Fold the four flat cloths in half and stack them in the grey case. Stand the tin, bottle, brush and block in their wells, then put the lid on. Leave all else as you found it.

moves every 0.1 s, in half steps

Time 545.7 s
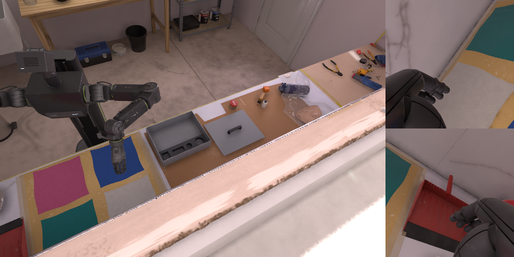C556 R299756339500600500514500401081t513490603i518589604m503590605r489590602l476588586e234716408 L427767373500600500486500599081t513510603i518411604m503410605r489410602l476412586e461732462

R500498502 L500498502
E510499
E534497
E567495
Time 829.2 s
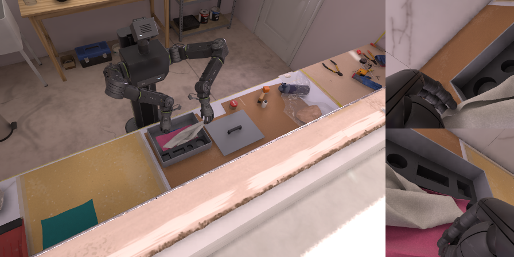C556 R485798444503600507496507400000t512537603i518543605m503543604r490542602l476543592e422713450 L537778454497600498459500591029t513481605i517441606m503440605r489440602l477438592e557717545

R498514503t502511496i499492497m501498499
Rt501500500i498497499m500501500
R497502501t500498500i498499499 L499498502
Ri499497499
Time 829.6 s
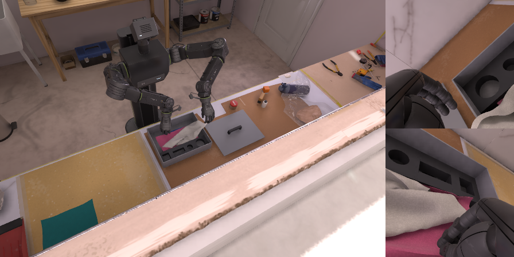C556 R485800445503600507495507400000t511538603i518544606m503544605r490542602l477543592e423714449 L539778455497600498459500591029t513481605i517441606m503440605r489440602l477438592e558718546

Ri500497499
hold
Ri500498499
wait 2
R497498501 L495498501
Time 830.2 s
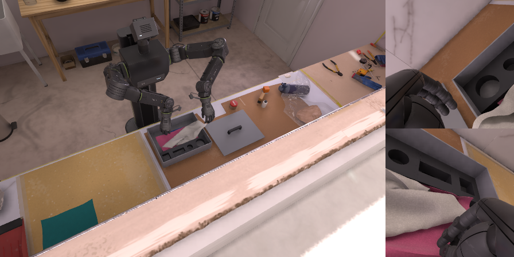C556 R485801445503600507495507400000t511538603i518543605m503544605r490542602l477543592e423714449 L539778455497600498459500591029t513481605i517441606m503440605r489440602l477438592e558718546

hold
hold
L497498501
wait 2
R497490501
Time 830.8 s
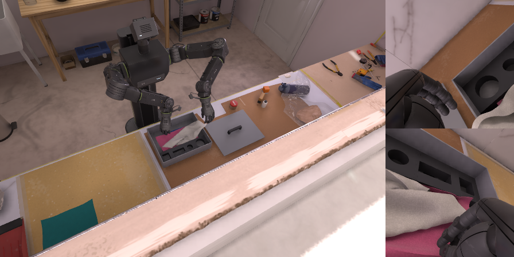C556 R485800445503600507495507400000t511538603i518543605m503544605r490542602l477543592e422714449 L539778455497600498459500591029t513481605i517441606m503440605r489440602l477438592e558717546

R497480498 L499500502500496500500
R495466497 L499502502500492500500
R494454494 L501504503500488500500
R493446492e476470509 L501504503500486500500
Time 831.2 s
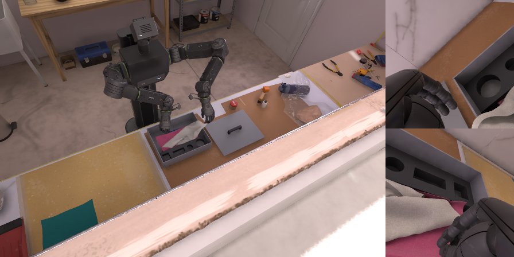C556 R484795444503600507495507400000t511538603i518543605m503544605r490542602l477543592e420712450 L539778455497600498455500589029t513481605i517441606m503440605r489440602l477438592e557717546

R491442488499498497500e472462516 L502506504500484500500
R487440483499492495500t501499500i500499500m500501500r500502500l500502500e461462515 L504510505500484500500
R482444480498486492500t501495501i500503500m500503500r500504500l500504500 L504512505500484500500
R476448477494478490500t500490501i500508500m500507500r500507500l500509500 L502514504500484500500
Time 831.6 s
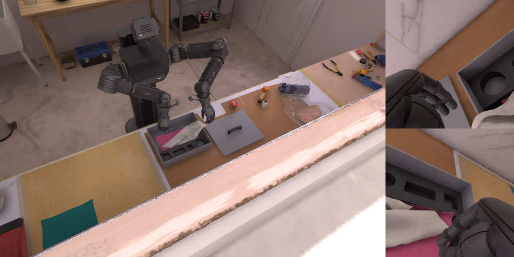C556 R483787441506600506499506400000t512536603i519544606m503545605r490544602l477545592e414705452 L540780455497600498448500585029t513481605i517441606m503440605r489440602l477438592e557717545

R471452474494472487500t501494501i500505500m500503501r500505500l500505500 L502516504500484500500
R468456472493466484500t500492501i500508501m500506501r500508500l499507500 L501516503500486500500e495498488
R467458469495464481500t501496501i499503500m500503501r500504500l500504500e395516486 L501516503500488500500
R467462469498466480500t501494501i499505500m500506500r500506500l500507500e392528486 L501518503500490500500
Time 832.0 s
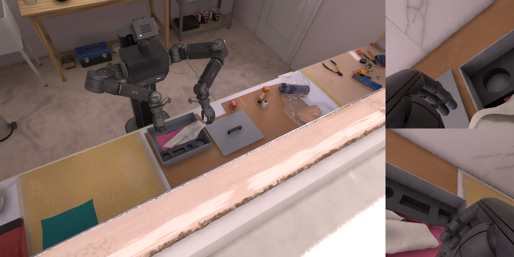C556 R478778436514599505519502402013t512526605i518552606m503552606r490552602l476554592e399705451 L540783456497600498440500580029t513481605i517441606m503440605r489440602l477438592e557717543

R467464469499470481500t500499500i499501499m500502499r500502500l501502500e396534488 L501520503500492500500e503516490
R467468469502474480500t500495500i500505500m500505500r500505500l501505500e400544489 L501520503500494500500
R467470469503476479500t500499500i500501500m500501500r500501500l501501500e404554491 L501520503
R466472471506480478500t500495500i500505500m500505500r500505500l500505500e409558494 L499520502500498500500
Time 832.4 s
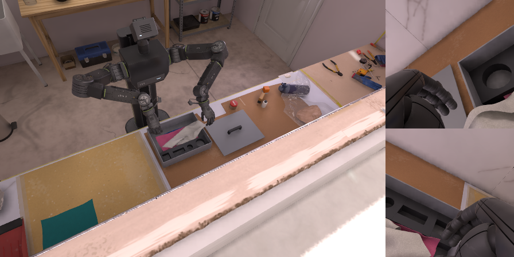C556 R473773431524597509534500406021t512523605i518556605m503556605r490556602l477558592e382711449 L541786456496600498438499578029t513481605i517441606m503440605r489440602l477438592e557719542

R464474470507480476500t500498500i500502500m500502500r500502500l500501500e416554502 L499522502
R464476470510482475500t500495500i500505500m500505500r500505500l500505500 L499524502
R466480471511484476500t500498500i500501500m500501500r500501500l500501500 L499526502
R469484473511486476500t500495500i500504500m500504500r500504500l500504500 L499526502
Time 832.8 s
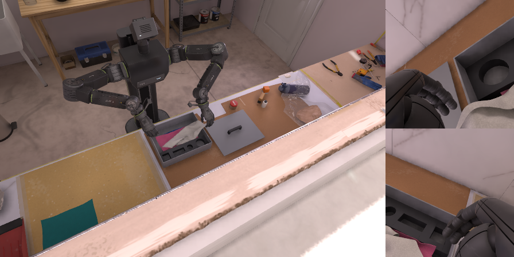C556 R468769426536592517544500410029t512519605i518560605m503560605r490561602l477562592e368720450 L540790456497600498438499578029t513481605i517441606m503440605r489440602l477438592e558721541

R475486476510488478500t500498500i500501500m500501500r500501500l500501500 L501524503e505522491
R479490481510490483500t500497500i500503500m500503500r500503500l500503500 L501518503e506522494
R485492487507494488500 L501514503
R490496494
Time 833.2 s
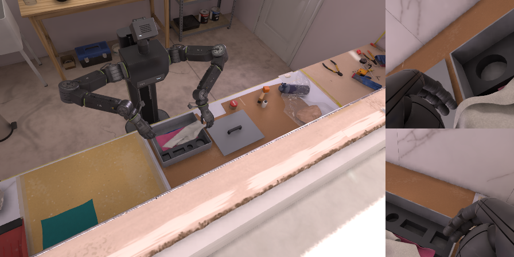C556 R465768423543587524549500413035t512516605i518563605m503563605r490564602l477565592e361725451 L541794456497600498437499578029t513481605i517441606m503440605r489440602l477438592e558724540

hold
R497498501501500498500
R499498502
hold
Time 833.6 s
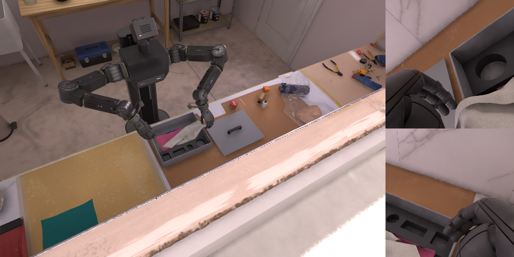C556 R464768422544586525549500413035t512515605i518563605m503563605r490564602l477565592e360726451 L541794456497600498438499578029t513481605i517441606m503440605r489440602l477438592e559725540

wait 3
R502498504 L501500503
hold
hold
R500500504
hold
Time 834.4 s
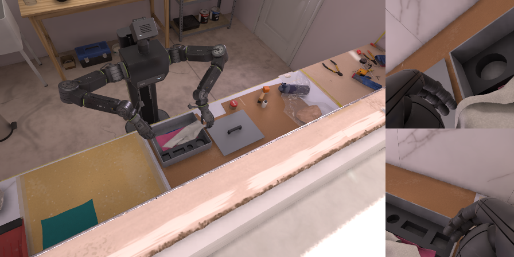C556 R465767423544586525549500413035t512515605i518563605m503563605r490564602l477565592e360726451 L541794456497600498438499578029t513481605i517441606m503440605r489440602l477438592e559725540

hold
hold
R499498502 L499500502501498498500
L497500501
L496502500499498497500
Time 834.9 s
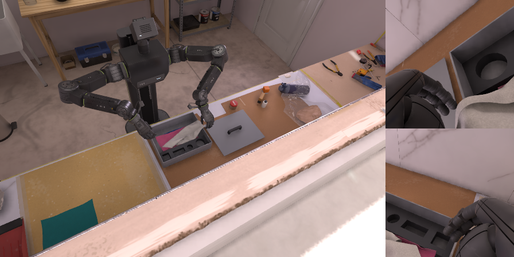C556 R465768423544586525549500413035t512515605i518563605m503563605r490564602l477565592e360726451 L541794456497600498437500578029t513481605i517441606m503440605r489440602l477438592e558725540

L497500498498498499500
hold
hold
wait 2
Lt500497500i500504500m500503500r500504500l500502500
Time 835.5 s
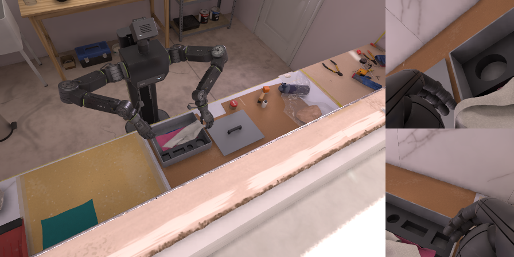C556 R465768423544586525549500413035t512515605i518563605m503563605r490564602l477565592e360726451 L540794455498600498436500577029t513481605i517441606m503440605r489440602l477438592e558725539

Lt500495500i500506500m500505500r500506500l500505500
Lt500495500i500506500m500505500r500506500l500505500
Lt500495500i500506500m500505500r500506500l500505500
Lt500496500i500506500m500505500r500506500l500505500
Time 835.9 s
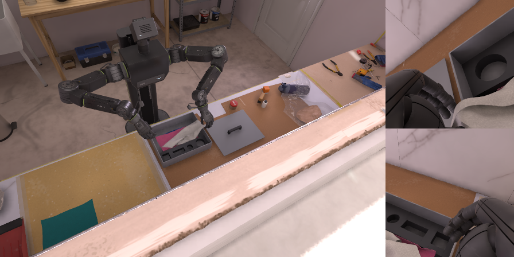C556 R465768423544586525549500413035t512515605i518563605m503563605r490564602l477565592e360726451 L540794455498600498436500577019t513476605i517447606m503445605r489446603l477443592e558725539

Lt500496500i500506500m500505500r500506500l500506500
Lt500495500i500506500m500505500r500506500l500506500
Lt500495500i500507500m500505500r500506500l500506500
Lt500495500i500507499m500505500r500506499l500506500
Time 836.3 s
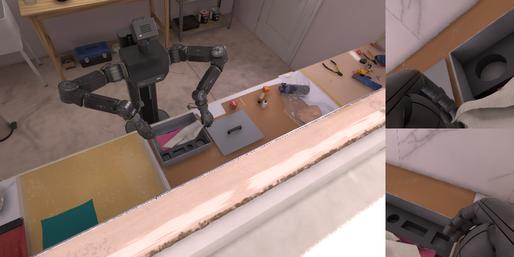C556 R465768423544586525549500413035t512515605i518563605m503563605r490564602l477565592e360726451 L540794455498600498436500577005t513470605i518455606m503452605r489455603l476451592e558725539

Lt500495500i500507498m500506500r500506499l501506500
Lt500494500m500506500r500505500l501506500
Lt500493499m500506499l501505500
Lt500494498i500502499m500502499
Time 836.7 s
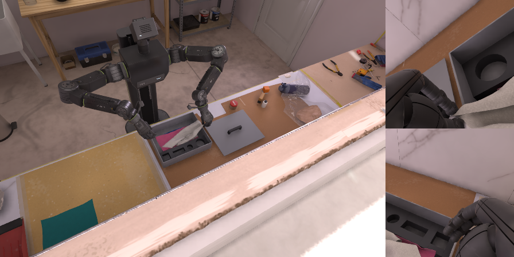C556 R465768423544586525549500413035t512515605i518563605m503563605r490564602l477565592e360726451 L540794455498600498436500577000t513469606i518457606m503457606r489461602l477458592e558725539

Lt501489496i499506498m501503498
Lt501485495i499509497m501504498
Lt501485495
hold
hold
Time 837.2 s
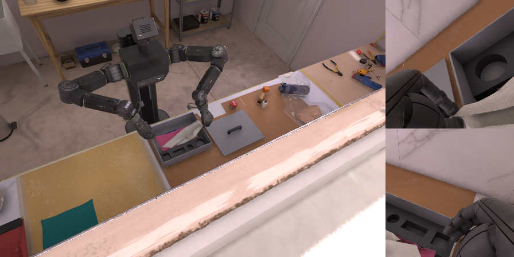C556 R465768423544586525549500413035t512515605i518563605m503563605r490564602l477565592e360726451 L540794455498600498436500577000t513468605i519457606m503458606r489462602l477460592e558725539

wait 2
L499494502
L499490502
L499482502
L498478503
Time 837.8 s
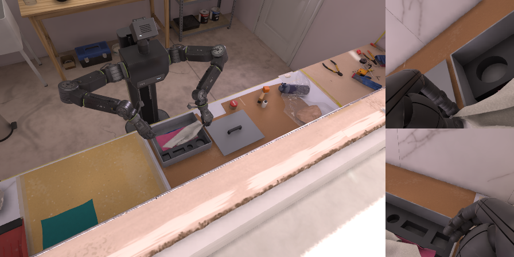C556 R465768423544586525549500413035t512515605i518563605m503563605r490564602l477565592e360726451 L540793455498600498436500577000t513468605i519457606m503458606r489462602l477460592e558724539

L498476503
L498476503
L499474502
L499474502500502500500
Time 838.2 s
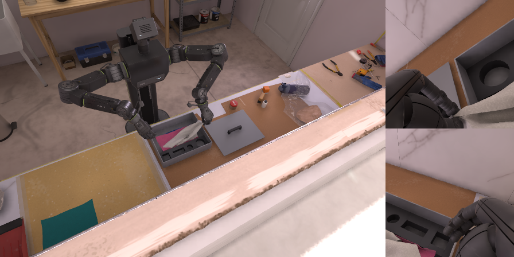C556 R465768423544586525549500413035t512515605i518563605m503563605r490564602l477565592e360726451 L540789455498600498436500577000t513468605i519457606m503458606r489462602l477460592e558723540

L499478502
L498482503
hold
hold
